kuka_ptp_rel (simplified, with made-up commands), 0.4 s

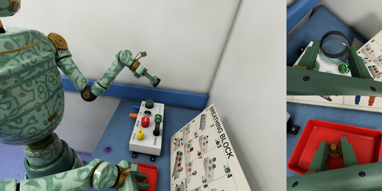R joints 65 33 -88 74 46 -27 -135, 642 -147 881, 67 37 -65, 47 -88 -1, 26. L joints 39 -12 17 113 137 107 152, 598 298 1110, 81 8 -57, 31 -90 31, 53. Torso joints 384. Camera 665 -446 1474, -14 83 -53, 98 19 5

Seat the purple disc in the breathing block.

R: PTP_REL {A1 -0.64, A2 3.63, A3 3.17, A4 11.07, A5 -3.51, A6 -8.29, A7 7.34}
R: GRIP(29.8)
L: GRIP(42.9)
